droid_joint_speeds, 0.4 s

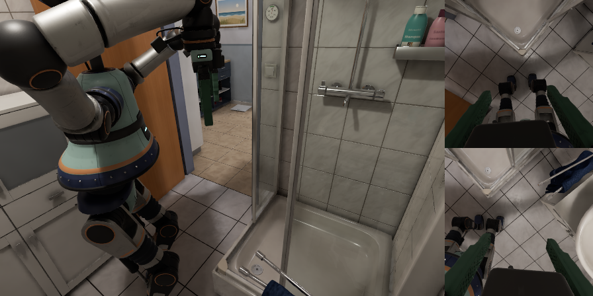R joints -11 127 37 101 -50 102 -147, 347 -330 1224, 1 -1 -100, -2 -100 1, 80. L joints 121 10 -93 80 -61 98 -109, 411 3 1171, 0 0 -100, 0 -100 0, 80. Torso joints 375. Camera 303 -842 1408, 13 87 -48, 98 -18 -6

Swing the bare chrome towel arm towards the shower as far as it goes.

[0.22, -0.24, -0.40, 0.04, -0.36, -0.06, 0.26, 0.00, 0.00, 0.00, 0.00, 0.00, 0.00, 0.00, 0.00, 0.00, -0.001]
